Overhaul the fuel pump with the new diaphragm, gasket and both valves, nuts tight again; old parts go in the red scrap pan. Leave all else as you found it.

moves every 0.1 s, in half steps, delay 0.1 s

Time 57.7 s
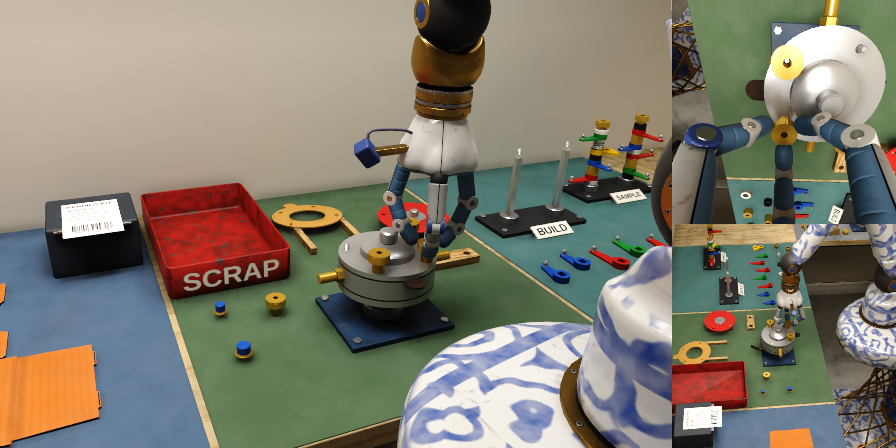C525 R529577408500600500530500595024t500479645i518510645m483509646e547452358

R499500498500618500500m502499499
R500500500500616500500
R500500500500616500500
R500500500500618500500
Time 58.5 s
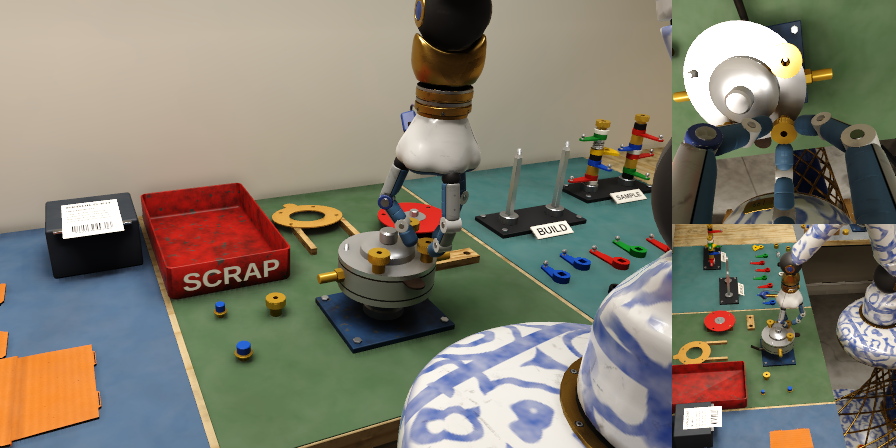C525 R529577408500600500588500452024t500479645i518510645m484509645e539453355

R500500500500618500500
R500502500500618500500e456510488
R500502500500590500500e449514483
R498500501500544500500t500501500
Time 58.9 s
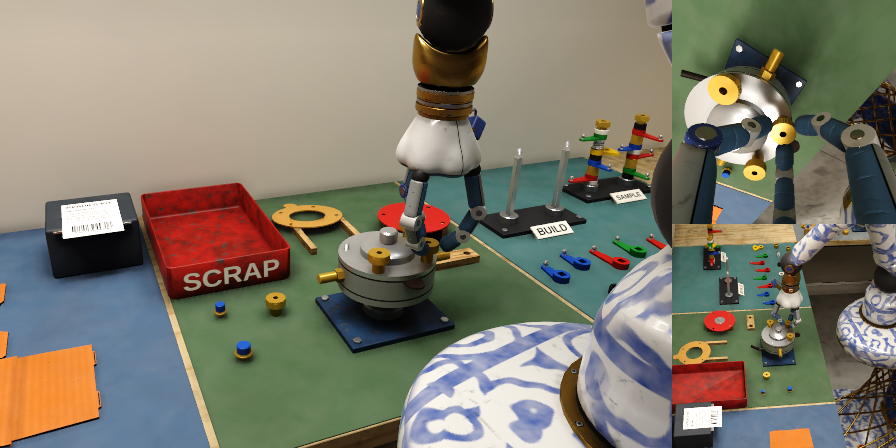C525 R529577408500600500521500402024t500479645i518510645m484510645e531455352

Rm500499500
hold
hold
R500502500499496498500t500502502i498499502m497502502
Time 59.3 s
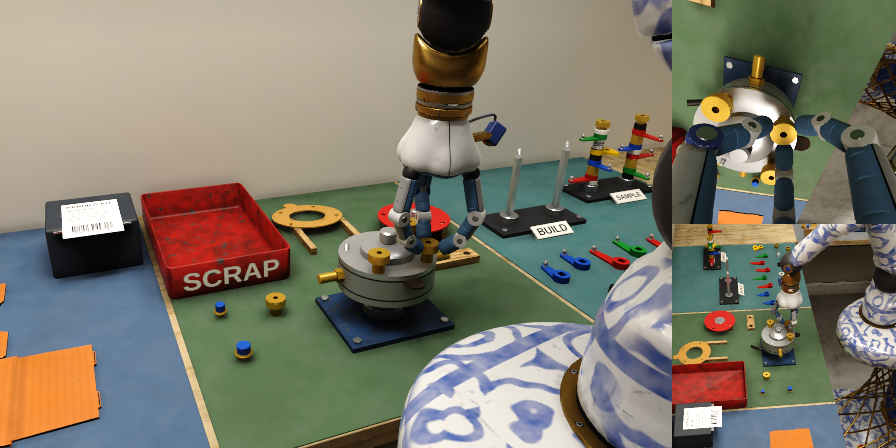C525 R529577408500600500510501401023t500480645i518510645m484509645e530455352

R500502500499492498500e490502499
R500502500500488500500t500503501i497499501e491502497
R500500500500486500500t500502498i497499498m503498499
R499500498500484500500t500507496i491495495m509495496
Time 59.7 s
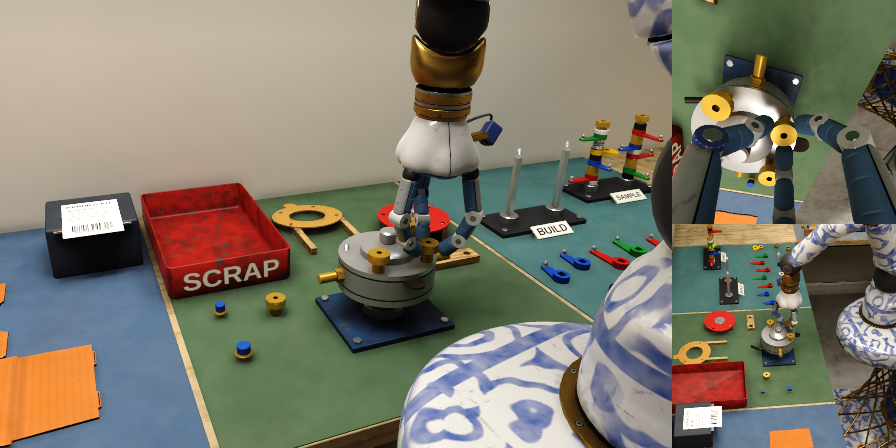C525 R529578408500600500517500401024t500481647i516509647m481511647e528456352

R499500498500476500500t500508496i490494494m511494495
R499500498500440500500t500509497i490493495
R500498500500402500500t500510496i489492494m510495495
R500498500500384500500t500511495i487491493m511494494
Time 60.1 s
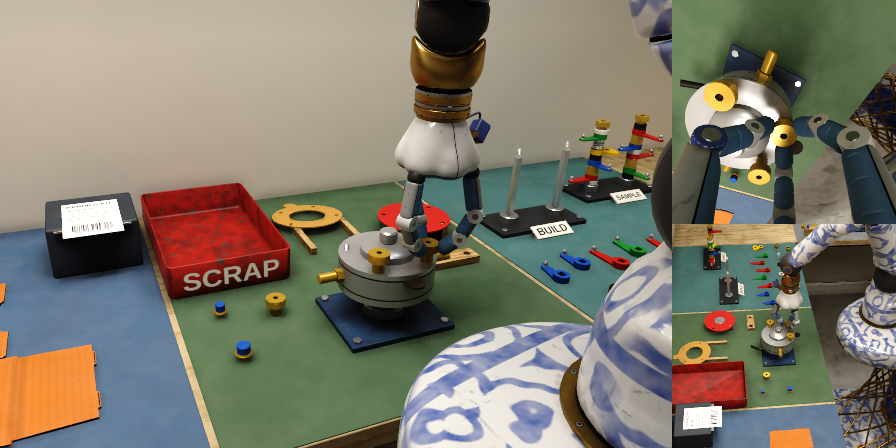C525 R529578408501600500549500413019t500482646i515509646m485509645e532455353

R500498500501382502500t500513494i485490491m513492493
R502498499501382502500t500514493i483489490m515491492
R499498498500382500500
R499498498500380500500i484489490
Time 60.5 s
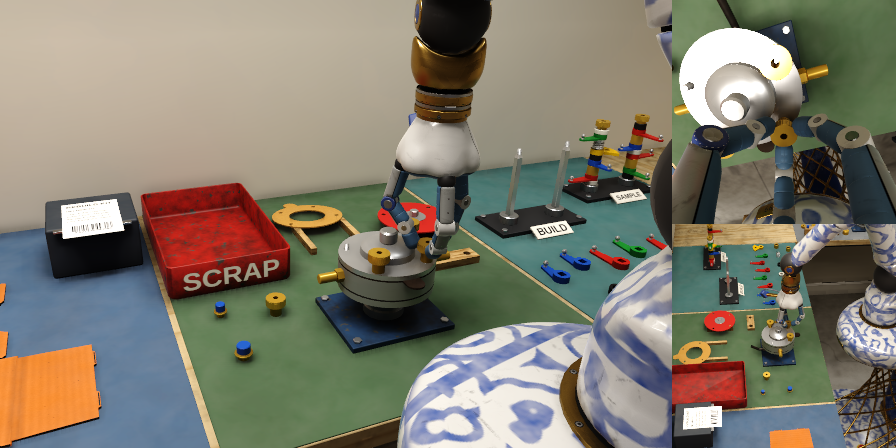C525 R529578408500600501599500483019t500482646i515509646m485509645e538453355

R500498500500382500500
R500498500500382500500
R499498498500382500500
R499498498498382501500
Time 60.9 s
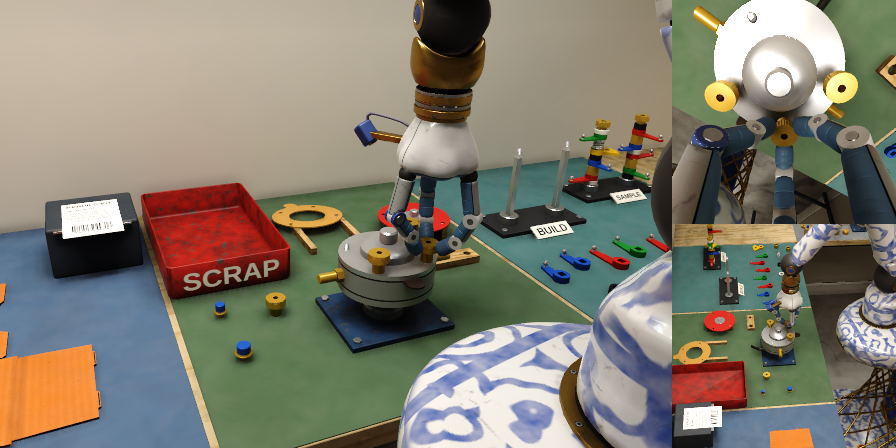C525 R529578408500600501575499566019t500483646i515509646m485509645e542452356

R500498500498382501500
R502498499500382500500
R501498497500382500500
R499498498500382500500
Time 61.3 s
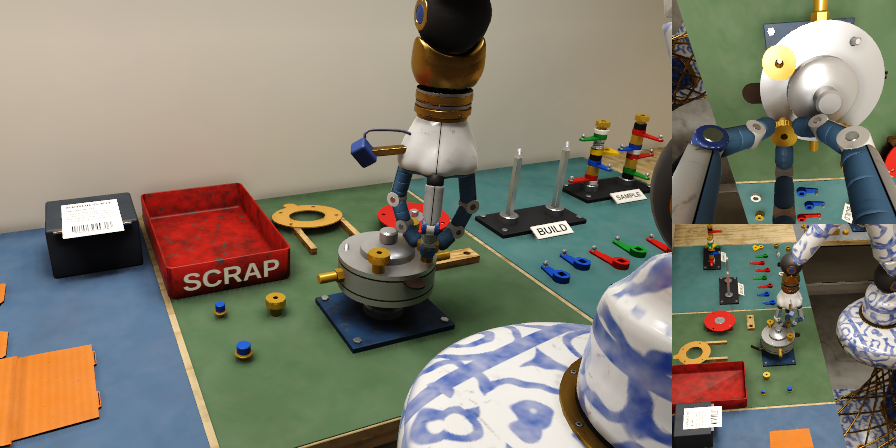C525 R529578408500600501507499600019t500483646i515509646m485509645e545452357

R500498500500380500500
R500498500500382500500t500512494i485488490m516490490
R499498498500382500500
R501498497500380500500
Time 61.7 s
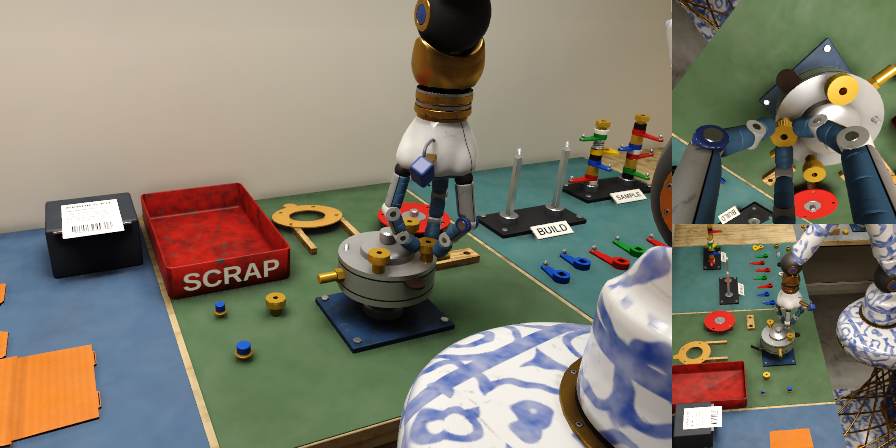C525 R529578408500600501420499559019t500483646i515509646m485509645e550452359

R502498499500382500500
R502498499499382498500
R501498497499382498500
R502498499500382500500
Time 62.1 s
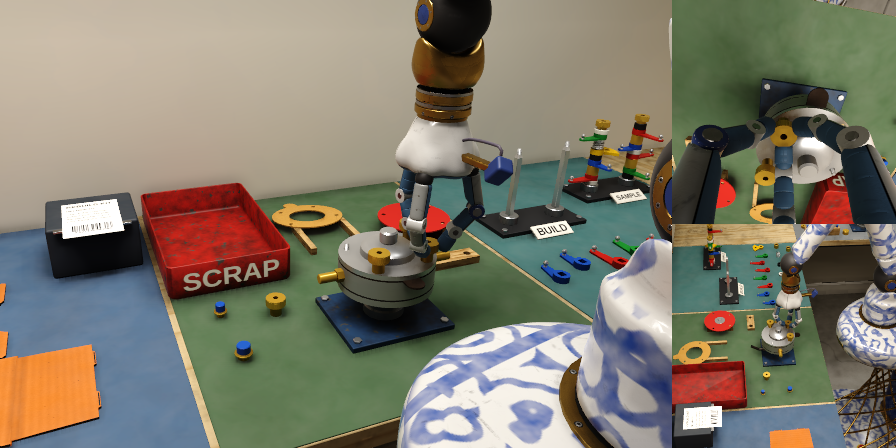C525 R529578408500600500403500475018t500483646i515508645m485508645e553452361

R502498499498380501500e527502511
R502498499498380501500t500513494i486488491m516492491
R502498499500382500500
R501498497500382500500
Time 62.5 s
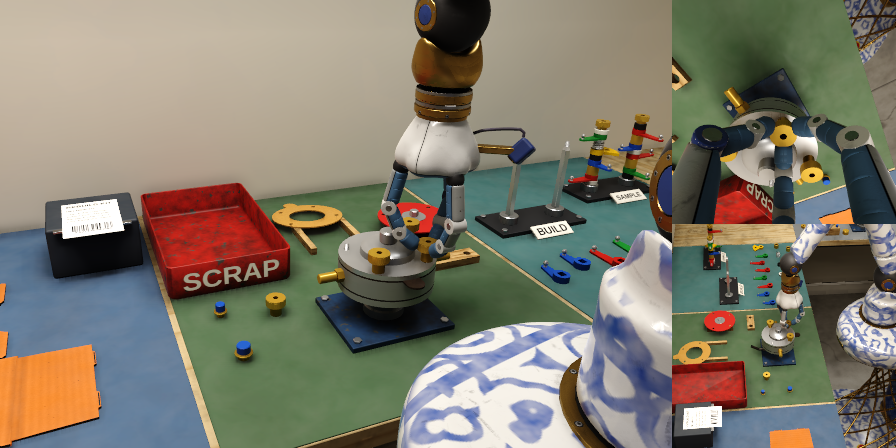C525 R529578408500600500459500409019t500482646i515508645m485508645e558453363

R502498499500380500500
R502500499500382500500e530506514
R502500499500390500500e548512522
R500498500500430500500
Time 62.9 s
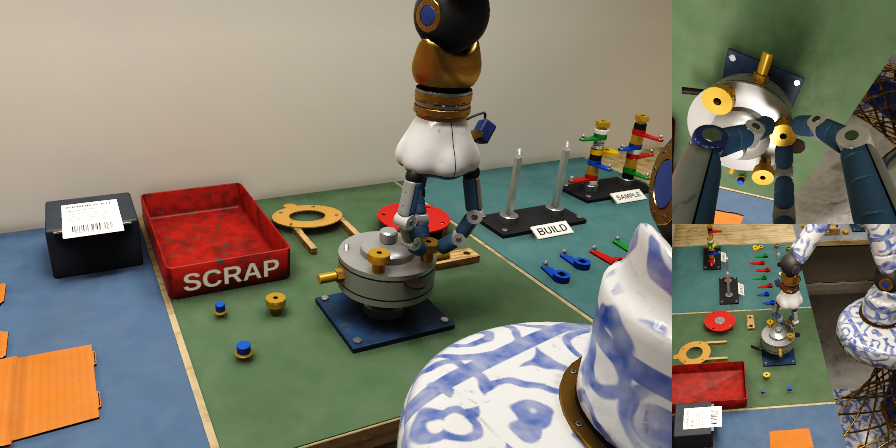C525 R529578408500600500544500410019t500482646i516507645m486508645e565454366

R500498500
hold
Rt500510495i490493494m508494495
Rt500507497i492494496m506495497
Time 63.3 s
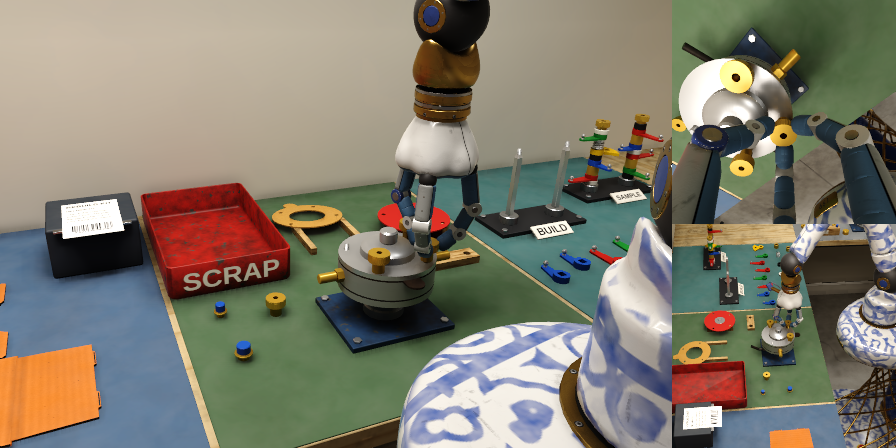C525 R529578408500600500562500421019t500482646i516507646m486509645e567455367

R500498500500506500500t500503499i497498499m502498499e509502503
R500498500498514501500t500499500i501500500m500501500e512502504
R500498500498528501500i501500500m499501500
R500498500500544500500t500498500i501501500m499501500e495498496
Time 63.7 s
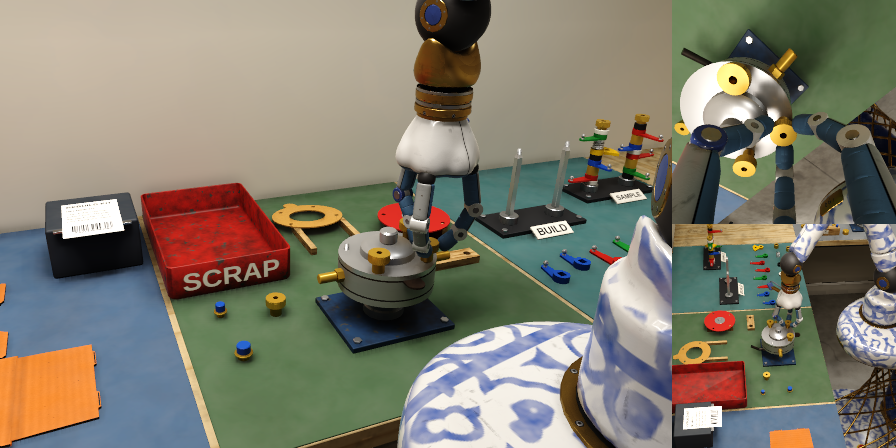C525 R529578408499600500555500417022t500480647i517508646m485510646e568455367

R500498500502574499500t500498500i501501500m498500500
R502498499500602500500i501501499
R499498498500614500500m499500499
R500500500500618500500t500499500i501502500m499501500
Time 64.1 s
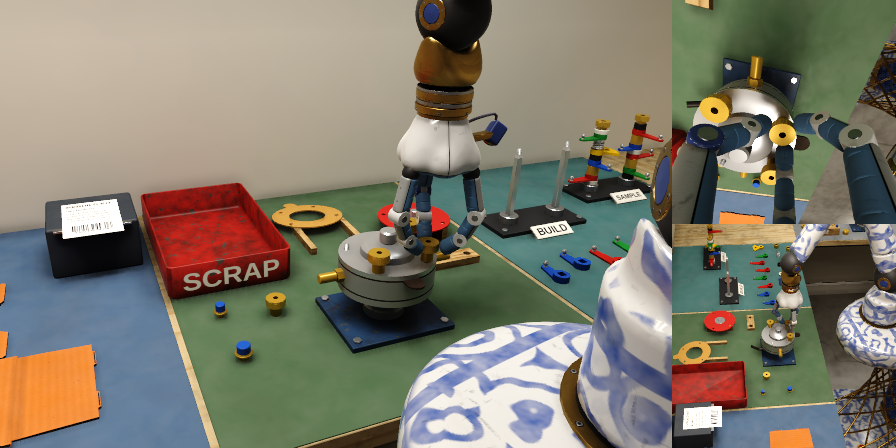C525 R529577407499600500486500401026t500478647i519508646m483510645e563454365

R500500500500618500500i501502501m498501501
R500498500500618500500t500499500i501502501m498501501
R500498500500616500500i501502501m498501501
R500500500500618500500
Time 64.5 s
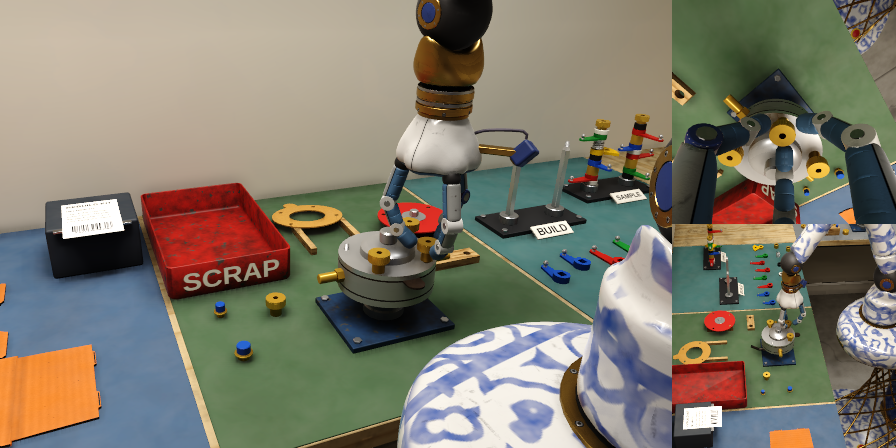C525 R529577407499600500415500448029t500477647i520511647m481511646e558453362

R500500500500618500500
R500500500500618500500m499500500
R500500500500618500500
R500500500500616500500
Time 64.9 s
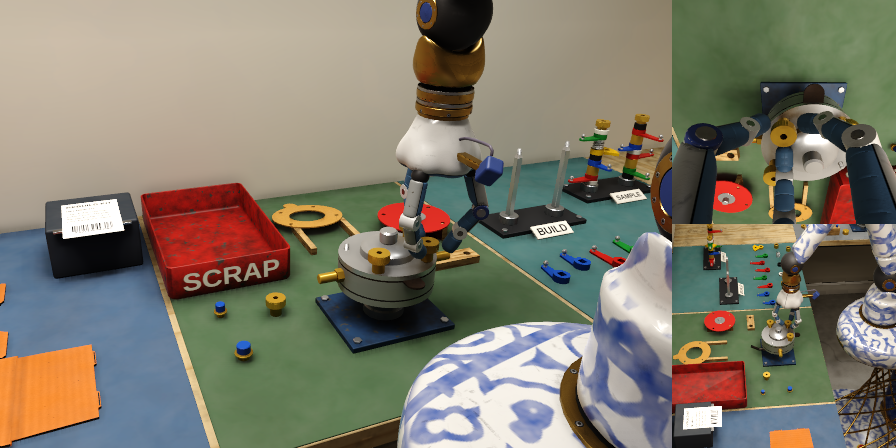C525 R529577407500600501403499522030t500477647i520511647m480512646e555452361

R500498500500616500500
R500498500500616500500
R498500501500618500500
R499500503500618500500
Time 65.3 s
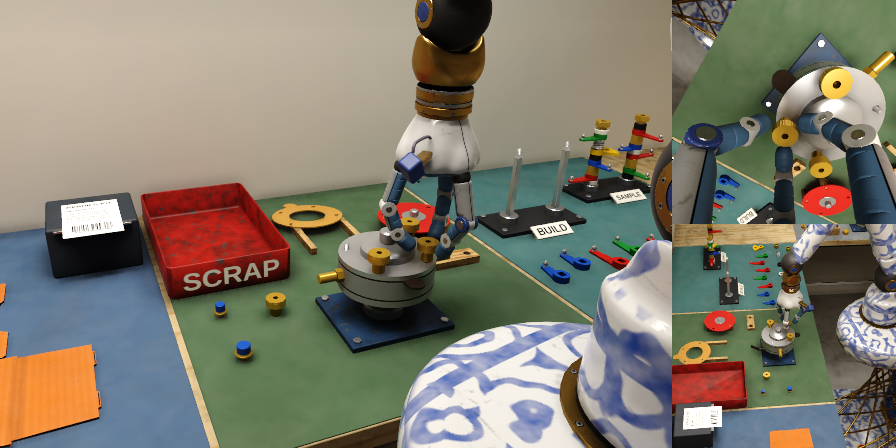C525 R529577407500600501455499589030t500477647i520511647m480512646e551452359

R500500500500618500500
R502500499500618500500
R502500499500618500500
R500500500500616500500
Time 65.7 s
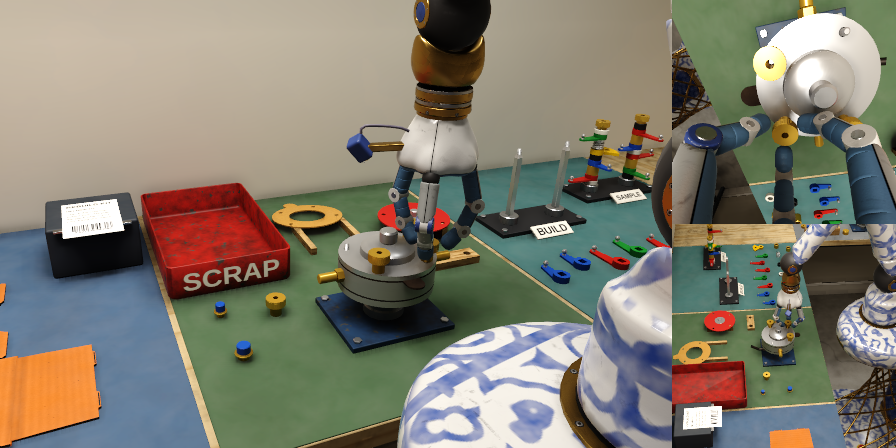C525 R529577408500600500550499586030t500477647i520511647m480512646e547452358

R500500500500616500500
R500498500500618500500
R500498500500618500500
R500500500500618500500
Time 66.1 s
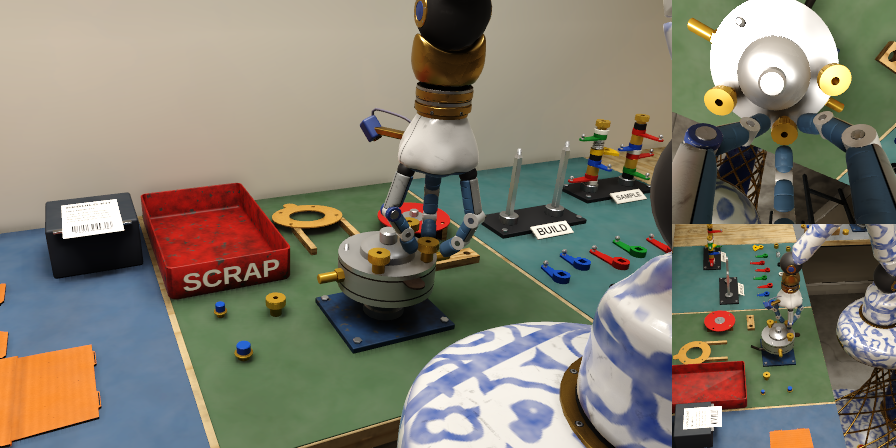C525 R529577408500600500599500516030t500477647i520511647m480512646e543452356

R500500500500618500500
R500500500500618500500
R500500500499616498500
R500500500499616498500
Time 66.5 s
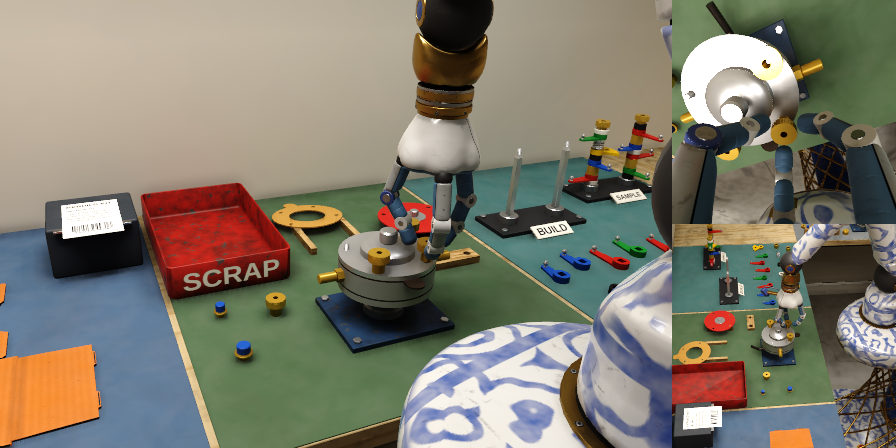C525 R529577408500600500575500434030t500477647i520511647m480512646e539453355

R500502500502618499500
R501502497502608499500e451510484
R499500498500568500500
R498500501500524500500
